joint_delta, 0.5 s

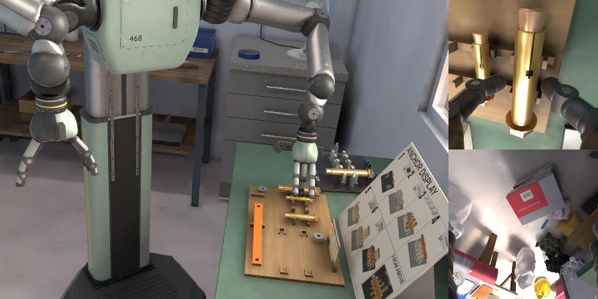R joints -31 118 22 132 -65 10 57, 381 -359 248, 0 0 -100, 0 100 0, 126, tips 0 -75 145, 23 74 147, 0 74 147, -23 74 147. L joints 59 75 -92 112 -49 -17 79, 424 355 40, 17 -14 -97, -76 61 -23, 32, tips 0 26 145, 23 -102 130, 0 -24 147, -23 -100 131. Torso joints 799. Camera 1330 -633 788, -72 54 -44, 57 82 8

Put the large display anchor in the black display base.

L494497498495508498495492t500495500i500498499m500505500r500498498
